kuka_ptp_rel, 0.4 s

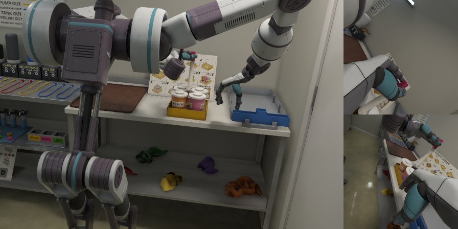R joints 27 118 -42 117 -18 30 87, 446 -517 943, -1 0 -100, 58 81 0, 82, tips 21 7 153, 30 109 155, 6 109 155. L joints 121 -7 -117 109 6 -108 -152, 643 -307 1126, 75 -67 0, -67 -74 -3, 16, tips 22 -38 153, 31 -75 155, 6 -74 155. Torso joints 466. Base. Camera -1121 -403 1452, 93 10 -35, 13 -99 6

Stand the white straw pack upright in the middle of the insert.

R: PTP_REL {A1 0.62, A2 0.23, A3 -0.43, A4 0.20, A5 0.21, A6 0.08, A7 -0.22}
R: GRIP(82.4)
L: PTP_REL {A1 -12.14, A2 2.19, A3 0.82, A4 -3.92, A5 -14.07, A6 0.10, A7 -5.73}
L: GRIP(1.3)
SET_torso({t1 -1.4})
